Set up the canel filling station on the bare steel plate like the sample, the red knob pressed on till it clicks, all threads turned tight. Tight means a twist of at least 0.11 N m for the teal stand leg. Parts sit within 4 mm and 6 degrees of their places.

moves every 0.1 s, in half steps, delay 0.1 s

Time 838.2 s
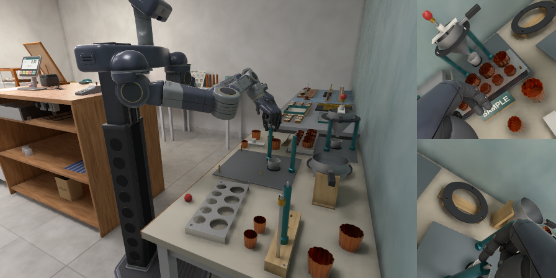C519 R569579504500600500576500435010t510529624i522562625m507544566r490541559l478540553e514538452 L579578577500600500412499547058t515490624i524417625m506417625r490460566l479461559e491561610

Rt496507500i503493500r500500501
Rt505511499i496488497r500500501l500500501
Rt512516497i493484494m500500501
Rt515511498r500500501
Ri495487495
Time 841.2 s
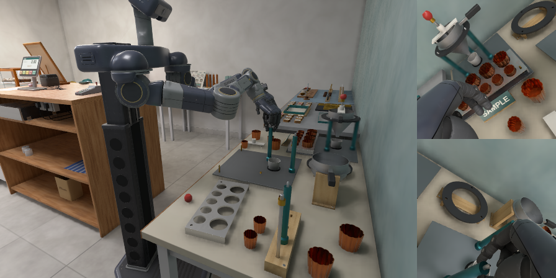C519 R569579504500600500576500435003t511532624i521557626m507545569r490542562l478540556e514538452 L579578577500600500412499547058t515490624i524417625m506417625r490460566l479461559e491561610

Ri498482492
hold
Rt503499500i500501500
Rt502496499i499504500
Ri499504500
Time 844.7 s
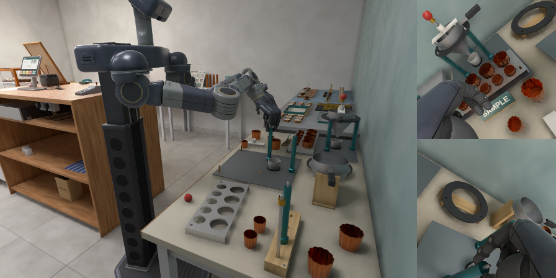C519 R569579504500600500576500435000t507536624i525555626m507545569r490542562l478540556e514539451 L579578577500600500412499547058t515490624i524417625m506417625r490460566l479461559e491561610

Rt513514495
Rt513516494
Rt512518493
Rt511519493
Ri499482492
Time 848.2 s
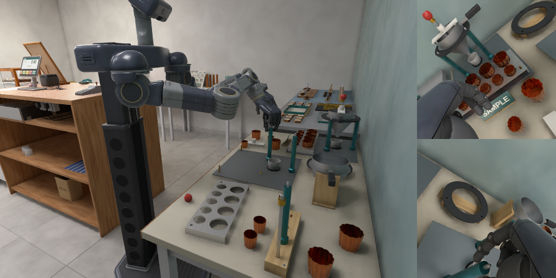C519 R569579504500600500576500435000t504535624i528556625m507545569r490542562l478540556e514539452 L579578577500600500412499547058t515490624i524417625m506417625r490460566l479461559e491561610

Rt515511498i493486495
hold
Rt514511497
Rt513513496
Rt512515495i496484493
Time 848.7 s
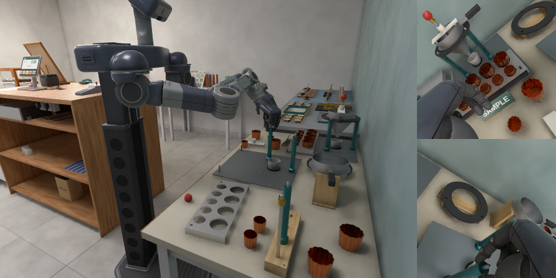C519 R569579504500600500576500435002t509534625i524556626m507545569r490542562l478540556e514538452 L579578577500600500412499547058t515490624i524417625m506417625r490460566l479461559e491561610

Rt512517494i496483492
Rt511518493
Rt511519493
Ri499482492
Rt505500499i496501499
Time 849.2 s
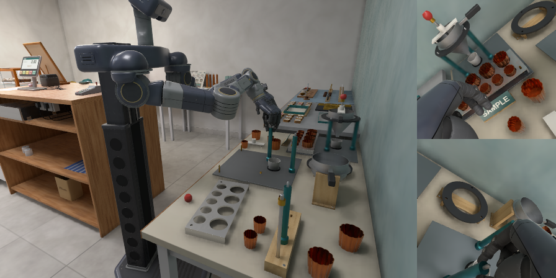C519 R569579504500600500576500435004t512532624i519558626m507545569r490542562l478540556e514538452 L579578577500600500412499547058t515490624i524417625m506417625r490460566l479461559e491561610

Rt504498499i497503499
Rt502496500i499504500
Rt500497500i501503500
Rt494499500i505501500
Rt489503500i510498500
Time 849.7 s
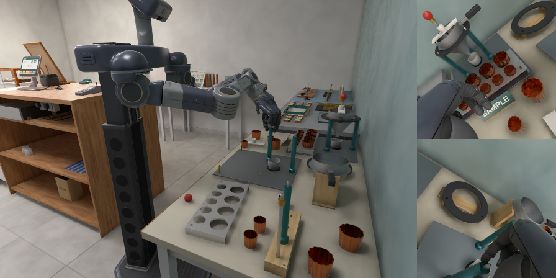C519 R569579504500600500576500435011t516528624i516562625m507545569r490542562l478540556e514539452 L579578577500600500412499547058t515490624i524417625m506417625r490460566l479461559e491561610

Rt487506500i511495500
Rt492507500i507494500
Rt502510499i500490498
Rt510514497i494485495
Rt513516496i492483493
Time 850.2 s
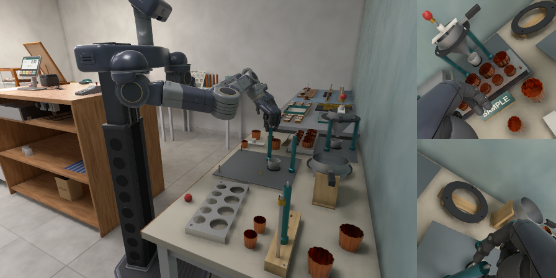C519 R569579504500600500576500435000t504536624i527555625m507545569r490542562l478540556e514539452 L579578577500600500412499547058t515490624i524417625m506417625r490460566l479461559e491561610

Rt515510498i494487495
Rt515511498i496487495
Rt514512496
Rt513514495i495485493
Rt513515494i495484492
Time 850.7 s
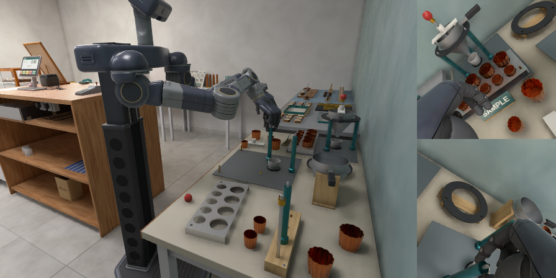C519 R569579504500600500576500435001t509534624i524556626m507545569r490542562l478540556e514538451 L579578577500600500412499547058t515490624i524417625m506417625r490460566l479461559e491561610

Rt512517494
Rt511519493
Ri500482493
hold
Rt505499500i497501500
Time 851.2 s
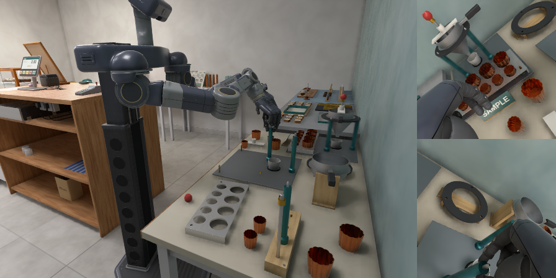C519 R569579504500600500576500435004t513532624i518558626m507545569r490542562l478540556e514539451 L579578577500600500412499547058t515490624i524417625m506417625r490460566l479461559e491561610

Rt504496500i498504500
Rt503496499i499504499
Rt497498499i503502499
Rt491501500i508500500
Rt487504500i511496500
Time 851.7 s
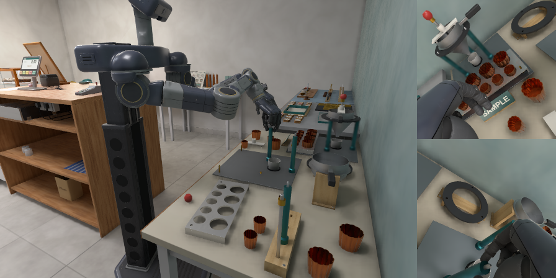C519 R569579504500600500576500435010t514528624i518562625m507545569r490542562l478540556e514539452 L579578578500600500412499547058t515490624i524417625m506417625r490460566l479461559e491561610

Rt489506500i510495500
Rt498508499i503492499
Rt507513499i496487497
Rt513516497i493483494
Rt515511498i494486495
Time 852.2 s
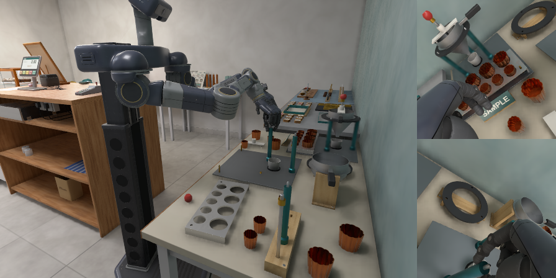C519 R569579504500600500576500435000t505536624i527554625m507545569r490542562l478540556e514538452 L579578577500600500412499547058t515490624i524417625m506417625r490460566l479461559e491561610

hold
Rt514511497i493486494
Rt513513496i493485493
Rt513514495i493485492
Rt513516494i494484492
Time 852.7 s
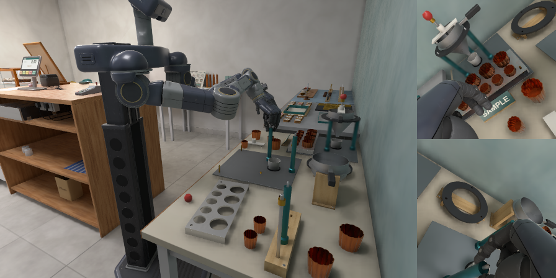C519 R569579504500600500576500435001t508534624i525555626m507545569r490542562l478540556e514538451 L579578577500600500412499547058t515490624i524417625m506417625r490460566l479461559e491561610

Rt513518493
hold
hold
Rt503500499i498501500
Rt503498499i498503500
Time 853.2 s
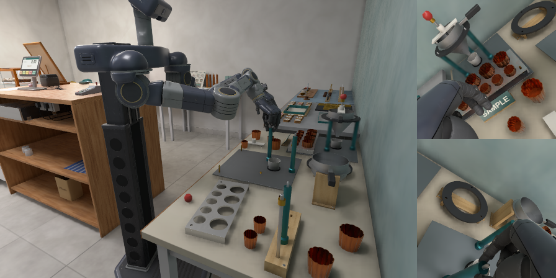C519 R569579504500600500576500435005t515531625i518558626m507545569r490542562l478540556e514539451 L579578577500600500412499547058t515490624i524417625m506417625r490460566l479461559e491561610

Rt502496499i498505499
Rt499498500i501503500
Rt493499500i506501500
Rt488503500i510497500
Rt488506500i511494500
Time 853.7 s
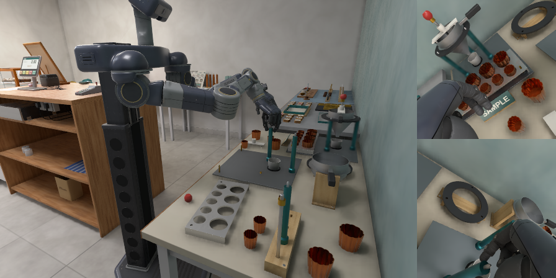C519 R569579504500600500576500435011t512528624i520562626m507545569r490542562l478540556e514539452 L579578577500600500412499547058t515490624i524417625m506417625r490460566l479461559e491561610

Rt494508500i506493499
Rt503511499i498489497
Rt511515498i493485495
Rt513516497i493483494
Rt515510498i495487495
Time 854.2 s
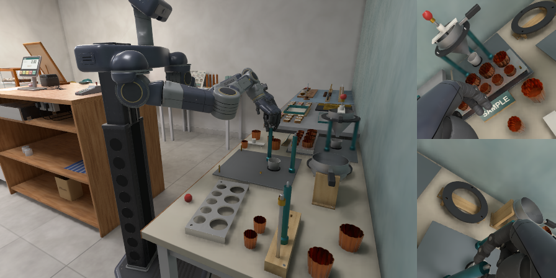C519 R569579504500600500576500435000t505537624i526554625m507545569r490542562l478540556e514539452 L579578577500600500412499547058t515490624i524417625m506417625r490460566l479461559e491561610

Rt515511497
Rt514512496i493486493
Rt514514495
Rt513516494
Rt512518493
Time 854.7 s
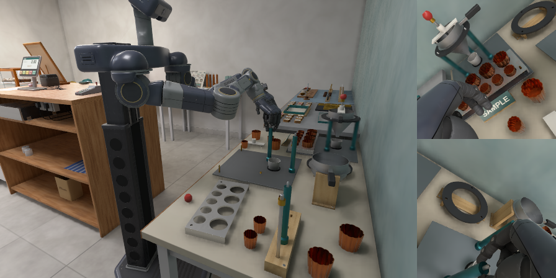C519 R569579504500600500576500435003t510533625i521557626m507545569r490542562l478540556e514538452 L579578577500600500412499547058t515490624i524417625m506417625r490460566l479461559e491561610

hold
Rt511519493i499482492
hold
Rt505498500i496502500
Rt505496500i497505500
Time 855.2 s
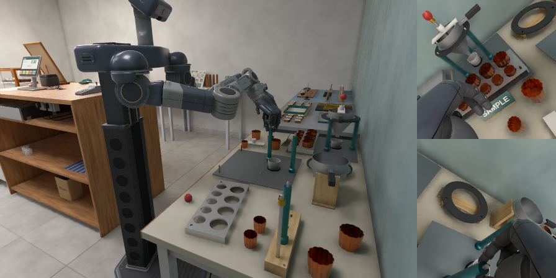C519 R569579504500600500576500435004t513532624i518558626m507545569r490542562l478540556e514539451 L579578577500600500412499547058t515490624i524417625m506417625r490460566l479461559e491561610

Rt503496499
Rt496498499i503502499
Rt490501500i509499500
Rt487505500i511496500
Rt491507500i509494500
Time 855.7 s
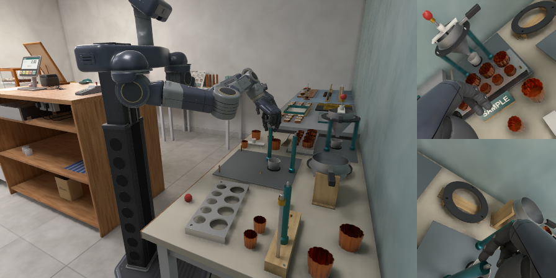C519 R569579504500600500576500435010t509528624i522562626m507545569r490542562l478540556e514539452 L579578577500600500412499547058t515490624i524417625m506417625r490460566l479461559e491561610

Rt500510499i502491498
Rt508514498i495486496
Rt512516497i492483494
Rt514510498i493487495
Rt515510498
